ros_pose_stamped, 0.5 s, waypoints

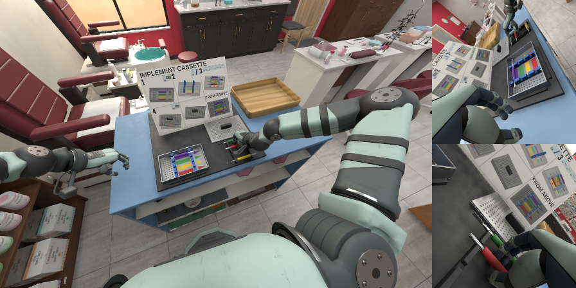R 490 -226 31, 10 0 -100, 99 7 10, 17, tips 12 24 104, 20 55 105, 5 54 105, -8 34 56. L 425 240 143, 0 0 -100, -58 82 0, 22, tips 12 -22 105, 20 -57 105, 6 -57 106, -8 -34 55. Base. Camera 125 -19 595, 57 -16 -81, -26 -96 0
right_pose: {position: {x: 0.4898, y: -0.2264, z: 0.0313}, orientation: {x: 0.681, y: 0.731, z: 0.035, w: 0.035}}
right_gripper: {position: 0.0174}
right_thumb: {thumb_x: 0.0123, thumb_y: 0.0244, thumb_z: 0.1044}
right_index: {index_x: 0.0199, index_y: 0.0547, index_z: 0.1055}
right_middle: {middle_x: 0.0051, middle_y: 0.0541, middle_z: 0.1049}
right_ring: {ring_x: -0.0084, ring_y: 0.0337, ring_z: 0.0555}
left_pose: {position: {x: 0.4247, y: 0.2399, z: 0.1429}, orientation: {x: -0.303, y: 0.953, z: 0.001, w: 0.001}}
left_gripper: {position: 0.0221}
left_thumb: {thumb_x: 0.0123, thumb_y: -0.0221, thumb_z: 0.1047}
left_index: {index_x: 0.0198, index_y: -0.0566, index_z: 0.1053}
left_middle: {middle_x: 0.0057, middle_y: -0.0570, middle_z: 0.1057}
left_ring: {ring_x: -0.0084, ring_y: -0.0338, ring_z: 0.0551}
base: {forward: 0.0000, left: 0.0000, turn_left: 0.000}

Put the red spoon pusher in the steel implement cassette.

right_pose: {position: {x: 0.4897, y: -0.2269, z: 0.0315}, orientation: {x: 0.681, y: 0.731, z: 0.036, w: 0.035}}
right_gripper: {position: 0.0068}
right_thumb: {thumb_x: 0.0123, thumb_y: 0.0295, thumb_z: 0.1044}
right_index: {index_x: 0.0199, index_y: 0.0478, index_z: 0.1055}
right_middle: {middle_x: 0.0052, middle_y: 0.0501, middle_z: 0.1049}
right_ring: {ring_x: -0.0084, ring_y: 0.0337, ring_z: 0.0556}
left_pose: {position: {x: 0.4249, y: 0.2399, z: 0.1429}, orientation: {x: -0.303, y: 0.953, z: 0.001, w: 0.001}}
left_gripper: {position: 0.0226}
left_thumb: {thumb_x: 0.0124, thumb_y: -0.0220, thumb_z: 0.1047}
left_index: {index_x: 0.0198, index_y: -0.0566, index_z: 0.1054}
left_ring: {ring_x: -0.0084, ring_y: -0.0338, ring_z: 0.0545}
